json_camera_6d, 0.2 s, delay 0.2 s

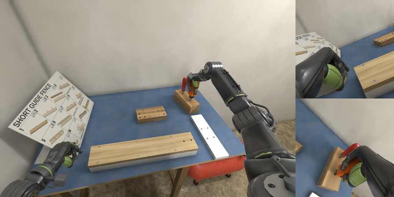R 261 -51 836, 4 75 66, -31 -62 72, 20, tips 2 26 123, 20 44 118, 3 77 127, -11 80 121, -31 64 110. L -287 226 581, 28 34 90, 16 91 -39, 0, tips 21 -44 80, 17 -48 124, 6 -44 75, -10 -40 66, -22 -38 59. Base. Camera 1448, 0 -78 -63
{"right": {"position": [0.261, -0.051, 0.836], "rotation": [-0.951, 0.228, -0.207, -0.306, -0.621, 0.722], "gripper": 0.020, "thumb": [0.002, 0.026, 0.123], "index": [0.020, 0.044, 0.118], "middle": [0.003, 0.077, 0.127], "ring": [-0.011, 0.080, 0.121], "little": [-0.031, 0.064, 0.110]}, "left": {"position": [-0.287, 0.226, 0.581], "rotation": [0.948, -0.249, -0.197, 0.156, 0.906, -0.394], "gripper": 0.000, "thumb": [0.021, -0.044, 0.080], "index": [0.017, -0.048, 0.124], "middle": [0.006, -0.044, 0.075], "ring": [-0.010, -0.040, 0.066], "little": [-0.022, -0.038, 0.059]}, "base": [0.000, 0.000, 0.000]}

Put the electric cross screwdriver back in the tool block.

{"right": {"position": [0.261, -0.052, 0.835], "rotation": [-0.951, 0.230, -0.206, -0.306, -0.621, 0.721], "gripper": 0.060, "thumb": [0.011, 0.003, 0.123], "index": [0.021, 0.081, 0.125], "middle": [0.004, 0.100, 0.124], "ring": [-0.011, 0.103, 0.121], "little": [-0.027, 0.090, 0.109]}, "left": {"position": [-0.287, 0.226, 0.581], "rotation": [0.948, -0.250, -0.198, 0.157, 0.906, -0.394], "gripper": 0.000, "thumb": [0.022, -0.044, 0.080], "index": [0.017, -0.047, 0.125], "middle": [0.006, -0.043, 0.075], "ring": [-0.010, -0.040, 0.067], "little": [-0.022, -0.038, 0.060]}, "base": [0.000, 0.000, -0.001]}
